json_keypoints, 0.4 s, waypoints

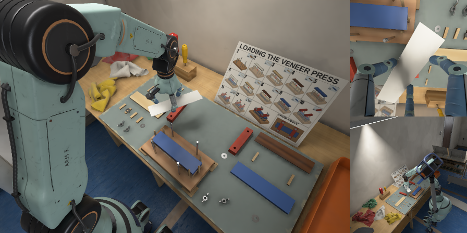R 439 101 175, 0 0 -100, 48 88 0, 83, tips 0 -37 146, 47 31 146, -46 31 146. Base. Camera 91 -270 741, 43 43 -79, 64 -76 -7
{"arm": {"points": [438.9, 100.6, 295.5, 413.8, 55.9, 175.4, 463.5, 146.0, 175.6], "thumb": [0.0, -36.5, 146.2], "index": [46.8, 31.2, 146.2], "middle": [-46.2, 31.1, 146.2]}, "base": [0.0, 0.0, 0.000]}

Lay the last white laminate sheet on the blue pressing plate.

{"arm": {"points": [396.2, 64.0, 301.5, 358.5, 40.5, 181.6, 433.1, 87.7, 181.4], "thumb": [0.0, -28.5, 144.1], "index": [47.1, 27.7, 146.3], "middle": [-46.4, 27.0, 146.4]}, "base": [-0.1, -0.1, 0.000]}
